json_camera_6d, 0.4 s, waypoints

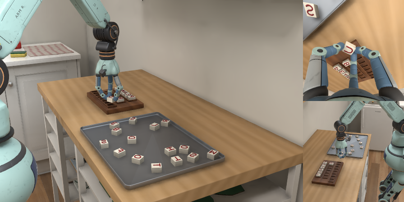R -168 -20 1323, 0 95 32, -82 -19 55, 20, tips 0 -34 147, 8 6 147, -9 6 147. Base. Camera 1377, -1 -94 -33
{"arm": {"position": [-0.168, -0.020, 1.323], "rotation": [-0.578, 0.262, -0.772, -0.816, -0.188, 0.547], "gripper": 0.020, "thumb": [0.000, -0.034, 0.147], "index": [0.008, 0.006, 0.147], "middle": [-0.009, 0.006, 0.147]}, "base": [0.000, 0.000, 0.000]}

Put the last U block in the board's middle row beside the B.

{"arm": {"position": [-0.163, -0.036, 1.380], "rotation": [0.010, 0.324, -0.946, -1.000, 0.005, -0.009], "gripper": 0.006, "thumb": [0.000, -0.027, 0.145], "index": [0.005, 0.002, 0.145], "middle": [-0.005, 0.000, 0.144]}, "base": [0.000, 0.000, 0.000]}
